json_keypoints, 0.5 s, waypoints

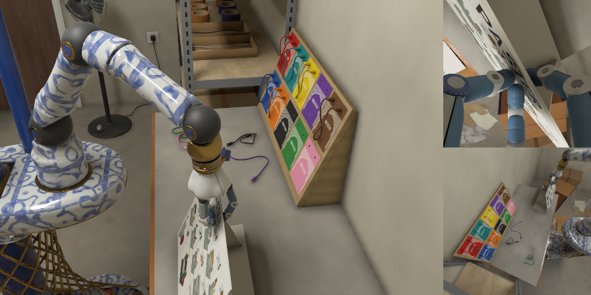R 462 -343 258, 8 0 -100, 49 -87 4, 8, tips 0 -11 143, 12 8 145, -9 4 143. Base. Camera 387 -1071 963, 10 81 -57, 99 -13 -1
{"arm": {"points": [452.4, -342.6, 378.1, 455.5, -330.8, 257.9, 469.2, -354.9, 259.1], "thumb": [0.0, -11.4, 143.2], "index": [12.0, 7.8, 144.5], "middle": [-9.2, 3.8, 143.0]}, "base": [0.0, 0.0, 0.000]}

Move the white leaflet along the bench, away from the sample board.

{"arm": {"points": [450.3, -341.8, 375.9, 445.8, -314.3, 254.8, 478.0, -370.8, 258.3], "thumb": [0.0, -28.8, 146.2], "index": [29.1, 16.6, 146.4], "middle": [-24.6, 15.4, 146.7]}, "base": [-0.1, -0.3, 0.000]}
